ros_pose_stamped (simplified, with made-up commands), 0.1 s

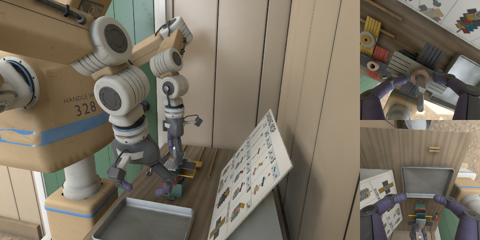R 340 -227 171, 0 26 -97, -100 1 0, 52, tips 0 -34 133, 0 34 133. L 332 37 118, 0 0 -100, 49 -87 0, 47, tips 0 32 130, 0 -31 130. Base. Camera 522 -631 465, -24 93 -29, 97 25 0
right_pose: {position: {x: 0.3402, y: -0.2267, z: 0.1713}, orientation: {x: -0.696, y: 0.706, z: 0.091, w: 0.092}}
right_gripper: {position: 0.0516}
right_thumb: {thumb_x: 0.0000, thumb_y: -0.0343, thumb_z: 0.1333}
right_index: {index_x: 0.0000, index_y: 0.0339, index_z: 0.1333}
left_pose: {position: {x: 0.3325, y: 0.0371, z: 0.1176}, orientation: {x: 0.968, y: 0.251, z: -0.001, w: 0.001}}
left_gripper: {position: 0.0471}
left_thumb: {thumb_x: 0.0000, thumb_y: 0.0323, thumb_z: 0.1297}
left_index: {index_x: 0.0000, index_y: -0.0315, index_z: 0.1299}
base: {forward: 0.0000, left: 0.0000, turn_left: 0.000}

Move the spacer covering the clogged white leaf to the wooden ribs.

right_pose: {position: {x: 0.3403, y: -0.2265, z: 0.1713}, orientation: {x: -0.696, y: 0.706, z: 0.091, w: 0.092}}
right_gripper: {position: 0.0518}
right_thumb: {thumb_x: 0.0000, thumb_y: -0.0341, thumb_z: 0.1336}
right_index: {index_x: 0.0000, index_y: 0.0343, index_z: 0.1334}
left_pose: {position: {x: 0.3324, y: 0.0375, z: 0.1166}, orientation: {x: 0.968, y: 0.251, z: -0.001, w: 0.001}}
left_gripper: {position: 0.0290}
left_thumb: {thumb_x: 0.0000, thumb_y: 0.0213, thumb_z: 0.1308}
left_index: {index_x: 0.0000, index_y: -0.0205, index_z: 0.1309}
base: {forward: -0.0001, left: 0.0000, turn_left: 0.000}
